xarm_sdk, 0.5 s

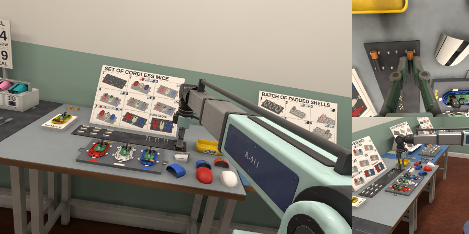R 231 -742 831, 0 0 -100, 1 100 0, 9. Camera 290 207 1275, -2 -94 -33, -99 -3 16
arm.set_servo_cartesian([230.9, -741.8, 831.3, -179.8, 0.0, 179.6])
arm.set_gripper_position(82)

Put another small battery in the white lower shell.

arm.set_servo_cartesian([297.4, -688.2, 870.4, -180.2, -0.1, 180.2])
arm.set_gripper_position(0)
